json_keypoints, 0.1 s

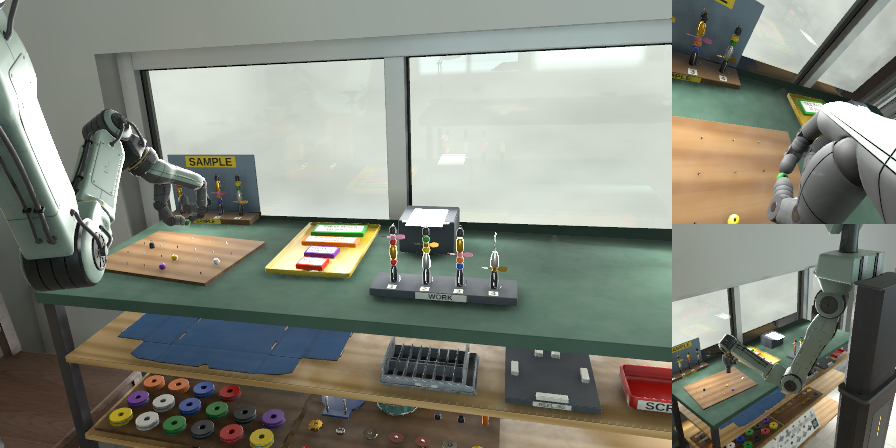R 607 140 88, 4 -2 -100, 78 -62 4, 0, tips 22 41 129, 25 67 131, 8 52 81, -13 50 72. Base. Camera -364 -591 466, 88 35 -32, 35 -94 -6
{"arm": {"points": [601.8, 142.0, 207.7, 598.9, 146.0, 87.4, 614.5, 133.5, 88.3], "thumb": [22.0, 41.4, 128.9], "index": [24.9, 67.4, 131.4], "middle": [8.0, 52.5, 81.0], "ring": [-13.3, 49.7, 72.0]}, "base": [0.0, 0.0, 0.000]}

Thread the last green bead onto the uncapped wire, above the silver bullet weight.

{"arm": {"points": [599.1, 89.0, 214.8, 596.6, 92.7, 94.5, 613.0, 81.2, 95.4], "thumb": [23.2, 45.3, 126.8], "index": [24.9, 64.5, 129.3], "middle": [8.0, 52.5, 81.4], "ring": [-13.3, 49.2, 72.5]}}
